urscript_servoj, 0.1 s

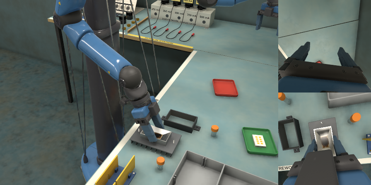R joints 7 -35 107 9 -47 -19, 289 -217 44, 44 6 -90, 13 -99 0, 55. L joints 42 23 83 1 -103 -148, 457 548 204, 4 2 -100, 96 -28 4, 94. Torso joints 831. Base. Camera 634 -848 712, -45 69 -57, 83 55 0
servoj([0.1256, -0.6141, 1.8736, 0.1526, -0.8213, -0.3364]) # right
rq_move(106) # right
servoj([0.7280, 0.4005, 1.4480, 0.0121, -1.7991, -2.5794]) # left
rq_move(0) # left
set_torso([0.831])
set_base([0.000, 0.000, 0.0000])

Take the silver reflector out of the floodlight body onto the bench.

servoj([0.1249, -0.6171, 1.8843, 0.1510, -0.8288, -0.3337]) # right
rq_move(132) # right
set_base([0.000, 0.000, 0.0002])
